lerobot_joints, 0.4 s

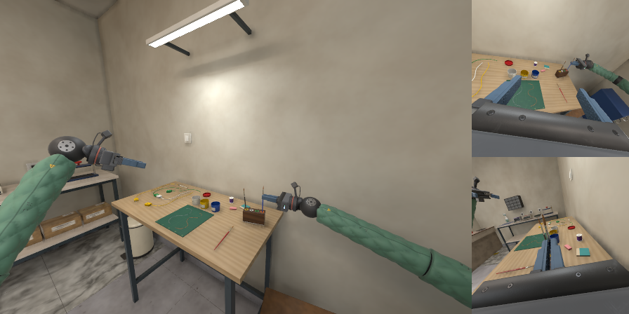R joints 28 71 -25 111 -46 18 -57, 800 -401 149, 72 69 1, 69 -72 0, 4. L joints 63 28 -20 95 -86 81 -15, 857 138 344, 25 -90 -36, -94 -31 13, 110. Torso joints 477. Camera 150 -32 492, 93 -31 -19, -32 -95 0
{"right_j1.pos": 28.2, "right_j2.pos": 70.5, "right_j3.pos": -24.6, "right_j4.pos": 111.3, "right_j5.pos": -46.3, "right_j6.pos": 17.8, "right_j7.pos": -56.7, "right_grip.pos": 4, "left_j1.pos": 63.3, "left_j2.pos": 28.1, "left_j3.pos": -20.4, "left_j4.pos": 95.2, "left_j5.pos": -85.9, "left_j6.pos": 81.3, "left_j7.pos": -15.4, "left_grip.pos": 100, "t1.pos": 477.0}

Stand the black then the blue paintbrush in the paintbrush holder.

{"right_j1.pos": 27.0, "right_j2.pos": 69.8, "right_j3.pos": -23.9, "right_j4.pos": 111.0, "right_j5.pos": -46.2, "right_j6.pos": 18.0, "right_j7.pos": -57.9, "right_grip.pos": 0, "left_j1.pos": 63.3, "left_j2.pos": 28.1, "left_j3.pos": -20.4, "left_j4.pos": 95.2, "left_j5.pos": -85.9, "left_j6.pos": 81.3, "left_j7.pos": -15.4, "left_grip.pos": 100, "t1.pos": 477.0}
